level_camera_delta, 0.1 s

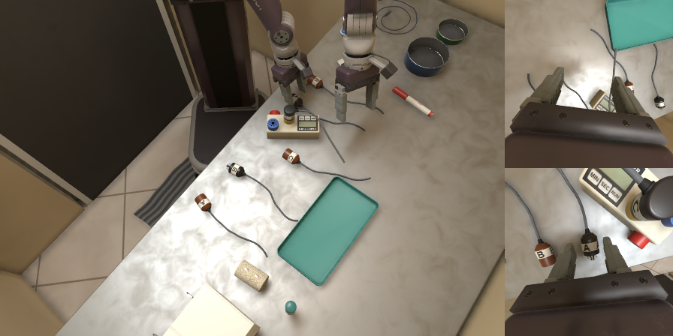R 55 926 661, 17 97 -19, -73 -1 -68, 48. L 200 832 536, 6 89 -45, -88 -16 -44, 81. Camera 975, -7 91 42, 100 8 0

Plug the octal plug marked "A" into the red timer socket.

R503520497500500500500 L501501500500500500500
